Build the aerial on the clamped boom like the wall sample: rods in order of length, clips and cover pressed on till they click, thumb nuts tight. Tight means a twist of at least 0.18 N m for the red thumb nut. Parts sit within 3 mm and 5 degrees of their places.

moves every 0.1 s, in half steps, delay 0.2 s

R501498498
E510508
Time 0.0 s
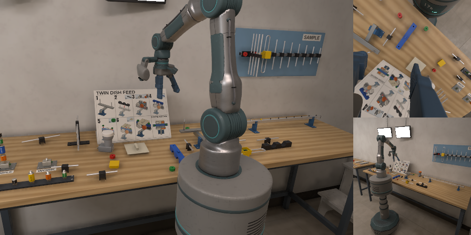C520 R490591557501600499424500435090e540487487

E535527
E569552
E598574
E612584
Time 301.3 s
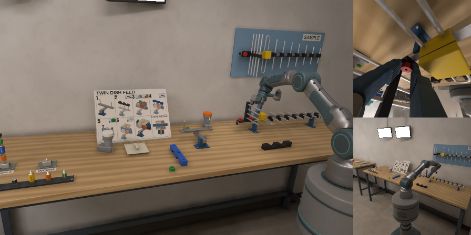C520 R634643653461582458574500432025e676566591

R483496496502612501496
R484496498499614502500
R484496502498608502500
R486496503498600502500
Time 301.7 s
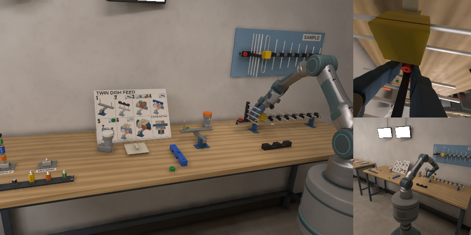C520 R632643652443582498505501400025e681543576

R490496501499570502500
R493496499499532503511
R496496493499488503500
R498496487500450500500
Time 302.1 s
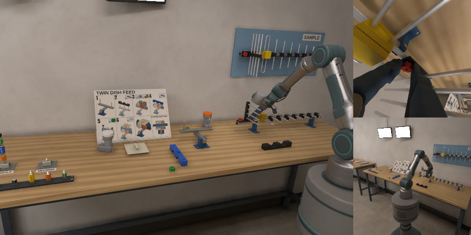C520 R630643653453582532445501416025e679531561

R504496488500416500500
R514498491500394500500
R520500497500386500500
R518498497500384498500
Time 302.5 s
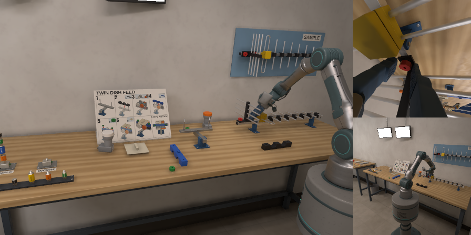C520 R630643651443582508486501401036e681535566

R516498501498388498500
R511500504499398497500
R507500504499430497500
R499498499500466500486
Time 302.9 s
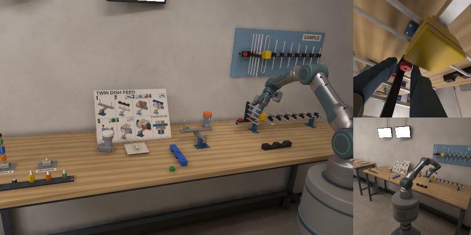C520 R634643652456582463565500424036e679556585

R496496495501510502500
R494498495500548500500
R489496493500578500500
R487496493500600500500
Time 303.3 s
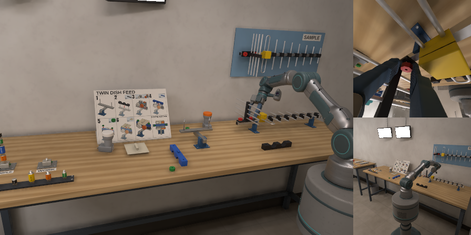C520 R634643653461582457574500433026e676567591

R485496497502612501500
R484496498499614502496
R484496501498610502500
R486496503498602502500
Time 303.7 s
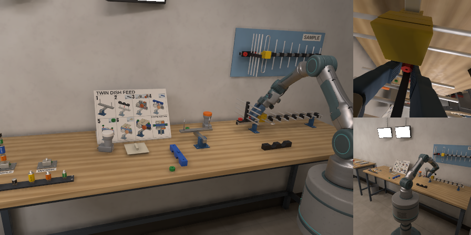C520 R632643652443582497507501400025e681544576

R490496501499572502500
R493496499499536503511
R496496498499514503500
hold
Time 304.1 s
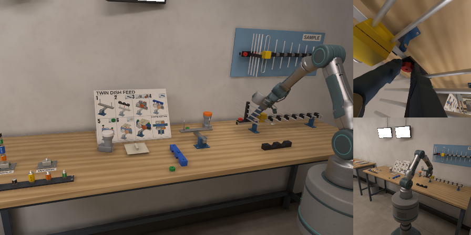C520 R630643653452582532446501416025e679531561

hold
R498496497500498500500
R497496495
R495496493
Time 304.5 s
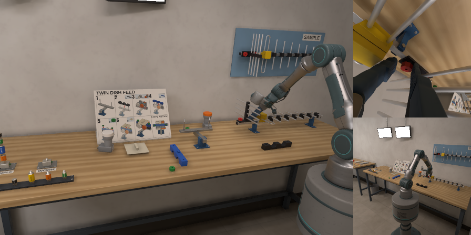C520 R629643653453582533443500418036e678530560

hold
hold
hold
R502496496500482500500
R505496494500460500500
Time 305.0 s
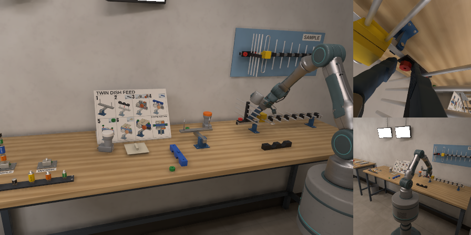C520 R629643652453582533443500418036e678530559

R510498494500440500500
R512500492500428500500
R511500494499426498500
R510498498500432498500
